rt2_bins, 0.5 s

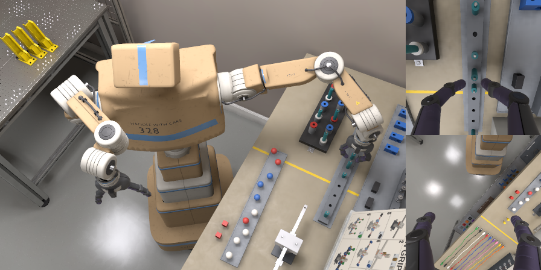R 388 -131 1257, 0 0 -100, 0 100 0, 126, tips 0 -74 146, 0 74 147. L 236 671 950, -1 0 -100, 56 83 -1, 25, tips 0 21 146, 0 -21 146. Base. Camera 851 145 2365, -50 -1 -87, 12 99 -8

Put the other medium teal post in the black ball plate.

0 128 128 128 128 128 128 0 128 128 128 128 128 128 130 129 125 128 128 128 203 128 128 128 128 128 128 128 128 128
